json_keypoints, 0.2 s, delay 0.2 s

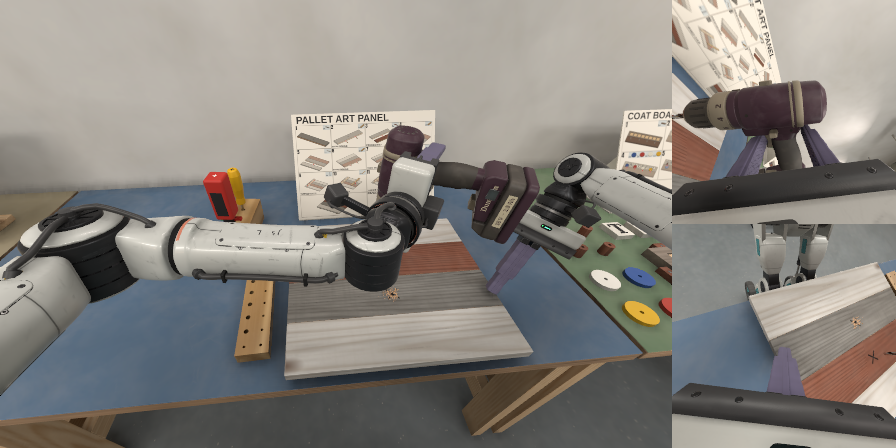R 503 -333 52, -29 41 -87, 48 85 24, 0. L 578 -167 288, 87 -50 -7, 5 -6 100, 59. Base. Head 0 40. Camera 156 0 516, 77 0 -64, 0 -100 0
{"right": {"points": [538.3, -382.0, 155.9, 498.5, -341.8, 49.7, 508.0, -324.8, 54.4]}, "left": {"points": [474.2, -107.3, 296.2, 579.9, -169.1, 327.5, 576.3, -164.6, 248.5]}, "base": [0.0, 0.0, 0.000], "head": [-0.001, 0.699]}

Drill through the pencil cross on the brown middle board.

{"right": {"points": [537.5, -381.8, 152.3, 498.1, -342.0, 45.7, 507.7, -325.0, 50.4]}, "left": {"points": [473.7, -107.2, 299.7, 579.2, -168.3, 327.3, 576.1, -165.3, 257.9]}, "base": [0.2, 0.1, 0.000], "head": [-0.002, 0.699]}
